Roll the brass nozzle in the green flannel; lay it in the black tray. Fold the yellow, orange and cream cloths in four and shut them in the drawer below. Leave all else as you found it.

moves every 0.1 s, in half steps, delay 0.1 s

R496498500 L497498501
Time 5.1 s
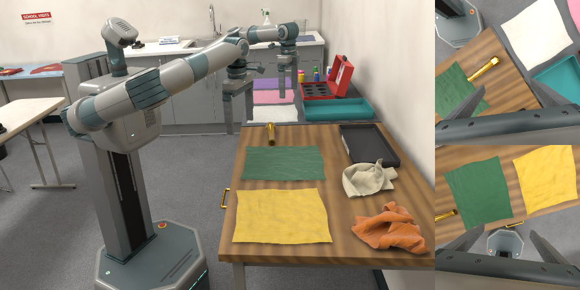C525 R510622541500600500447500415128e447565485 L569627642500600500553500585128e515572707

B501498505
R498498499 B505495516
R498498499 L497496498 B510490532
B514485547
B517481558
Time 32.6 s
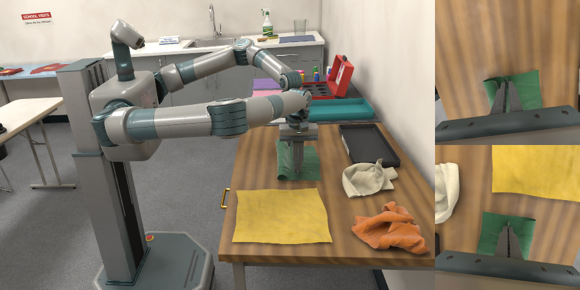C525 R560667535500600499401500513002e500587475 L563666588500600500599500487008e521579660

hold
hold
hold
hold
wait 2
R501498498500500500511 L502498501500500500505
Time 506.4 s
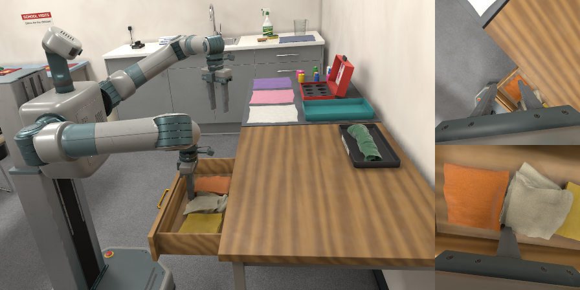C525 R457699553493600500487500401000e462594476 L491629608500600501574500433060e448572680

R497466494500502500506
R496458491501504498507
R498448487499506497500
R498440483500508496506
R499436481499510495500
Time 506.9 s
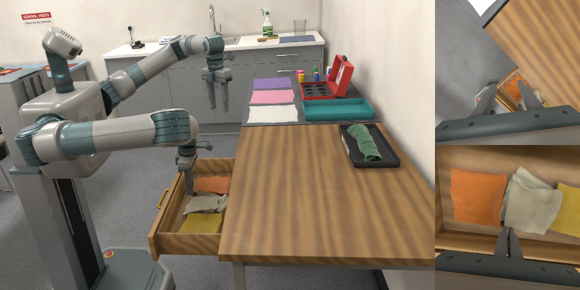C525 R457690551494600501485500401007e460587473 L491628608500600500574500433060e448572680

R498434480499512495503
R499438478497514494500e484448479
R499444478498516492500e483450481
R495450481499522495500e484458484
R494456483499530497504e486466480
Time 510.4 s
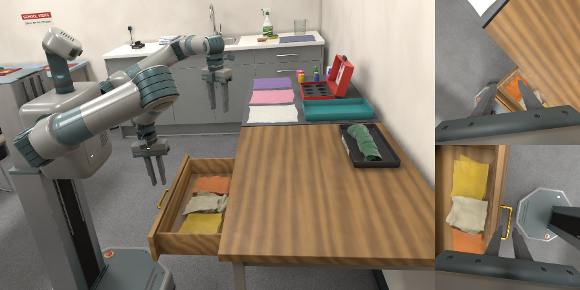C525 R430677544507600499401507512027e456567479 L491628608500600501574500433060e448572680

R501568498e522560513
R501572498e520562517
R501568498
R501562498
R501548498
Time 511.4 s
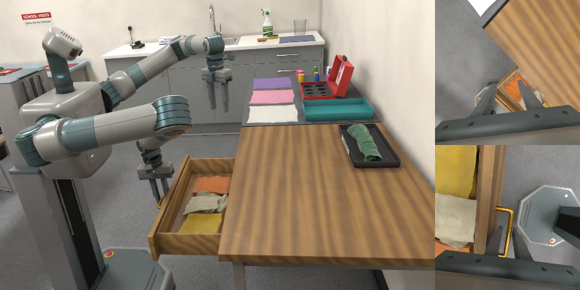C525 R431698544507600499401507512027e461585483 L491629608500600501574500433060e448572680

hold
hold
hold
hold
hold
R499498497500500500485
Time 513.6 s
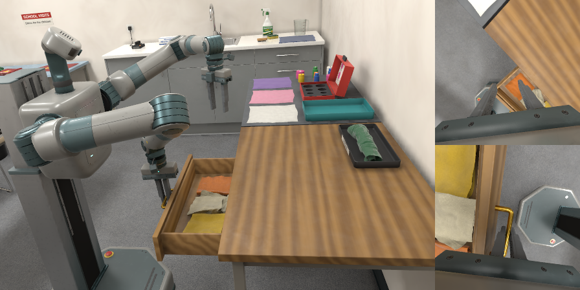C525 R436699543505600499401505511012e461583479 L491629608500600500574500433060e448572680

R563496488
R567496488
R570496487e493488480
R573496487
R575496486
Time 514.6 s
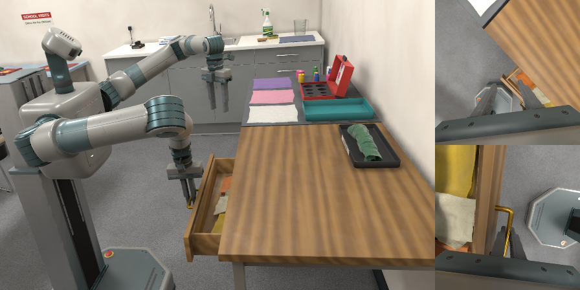C525 R460699540506600499401506511012e459582472 L491628608500600500574500433060e448572680

R574496485
R571496486
R568496486
R565496487
R561496487
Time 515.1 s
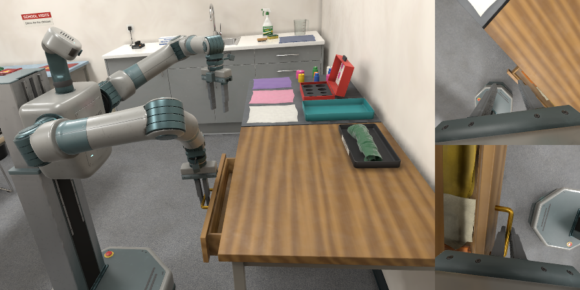C525 R474699538506600499401506511012e459583470 L491628608500600500574500433060e448572680

R555496488
R551496488
R545496489
R541496489e501500505
R536496491e501502505
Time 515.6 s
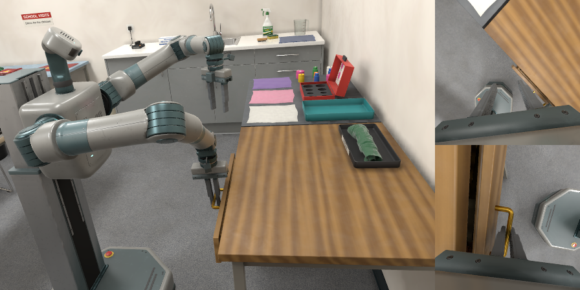C525 R483699537506600499401506511012e459585469 L491628608500600500574500433060e448572680

R531496490
R528496491
R528496491
R526496492
R526496492
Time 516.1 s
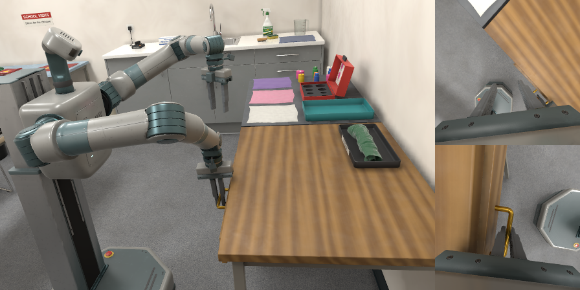C525 R487699537506600499401506511012e459585470 L491628608500600500574500433060e448572680

hold
R518496492
hold
hold
hold
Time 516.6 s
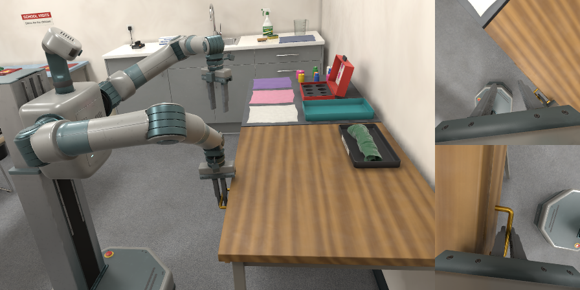C525 R489699537506600499401506511012e459586470 L491628608500600500574500433060e448572680

R516496493
hold
R518496492
R520496493
R521496492
R518496492
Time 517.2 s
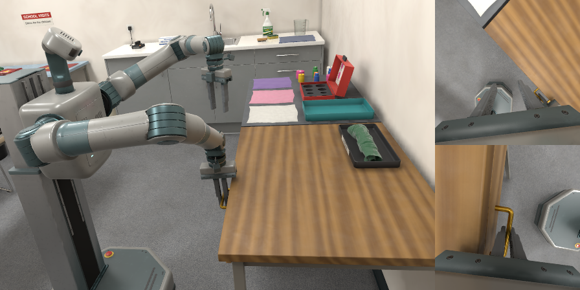C525 R490699537506600499401506511012e459586470 L491628608500600500574500433060e448572680

hold
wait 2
R510496494
R503496495499504497510
hold
R494498499
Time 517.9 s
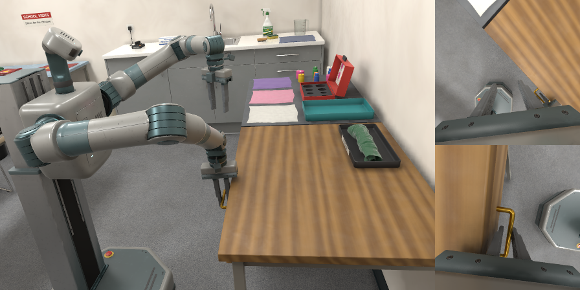C525 R491699536507600499401507513022e459586469 L492629608500600501574501433060e448572680

hold
hold
R498498499500500500492
hold
hold
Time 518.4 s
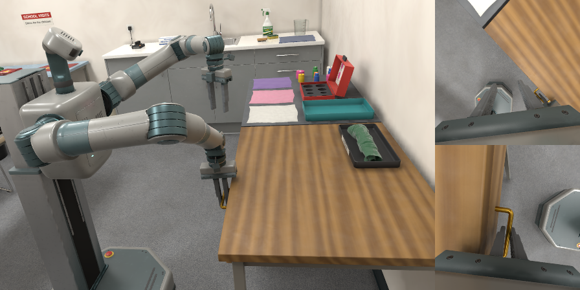C525 R490698536507600499401507513014e459586470 L491628608500600500574500433060e448572680

R501500498500500500514
hold
hold
hold
R496496500
R496488500
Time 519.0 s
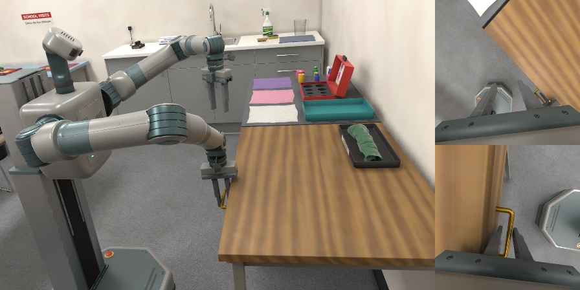C525 R491699536506600499401507513028e459586470 L491629608500600501574500433060e448572680

R496478500
R497462498
R496446500
R494430499e490458494
R493418500e486450492
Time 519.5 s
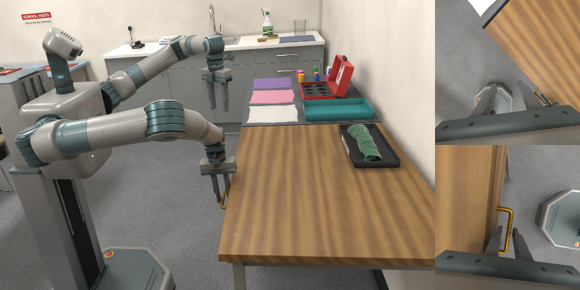C525 R490691536507600499401507513028e458580468 L491629608500600501574500433060e448572680

R493412500e483446490
R493410500e481448489
R491412499e481450489
R489414498500500500516 L498498499500500500512
R486418492500496500500
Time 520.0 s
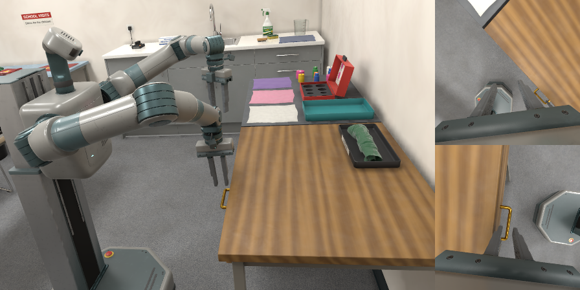C525 R489672536507600499401507513028e453567466 L491628608500600500574500433060e448572680

R481420484498494499526 L497498498500500500517
R473416470499488497500
R464412458498484496517 L497498498500500500511
R458408445498478496500e448448442
R455410439498476496517e444450437 L498498499500500500512
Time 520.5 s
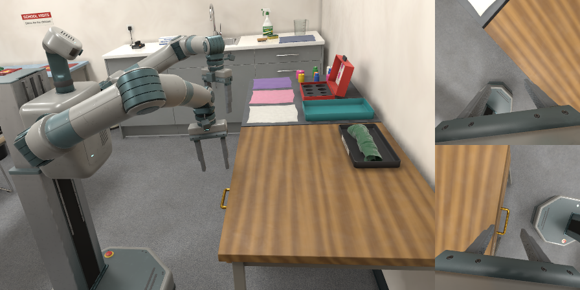C525 R484653531509600499401509504078e445556456 L491629608500600500574501433094e448572680

R454412436496474495500e440456432
R454418436495474497516e440464432 L498496499500500500511
R457428438495476497500e445474440
R462438446497478498517e451480446 L497498498501500498511
R471454458498484499500e461488459
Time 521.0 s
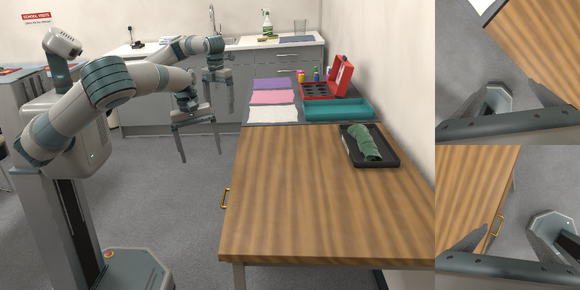C525 R475635517513599498402513485124e431547441 L491628608499600500574501433127e448572680

R479468472498488499500
R488482484
hold
R497498498
hold
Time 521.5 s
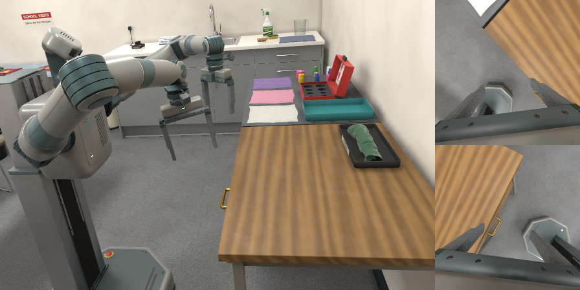C525 R471630512514599498403513478128e428546437 L491629608500600501574500433128e448572680

hold
hold
hold
hold
hold
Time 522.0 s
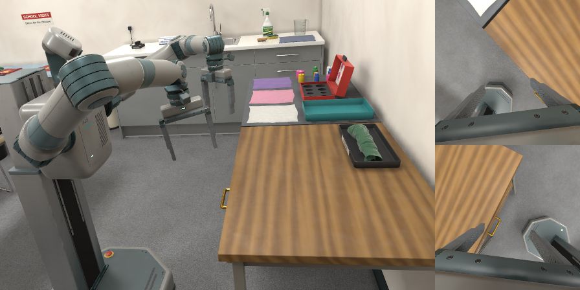C525 R471630512514599498403513478128e428546437 L491629608500600501574500433128e448572680

hold
hold
hold
hold
hold
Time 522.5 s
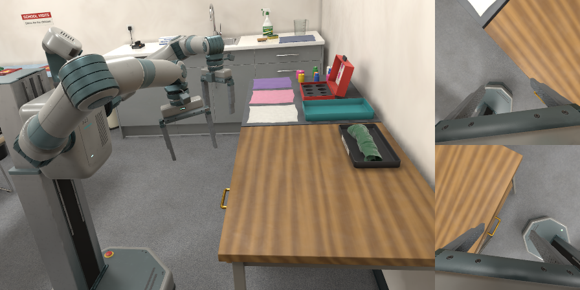C525 R471630512514599498403513478128e428546437 L491629608500600501574500433128e448572680

done
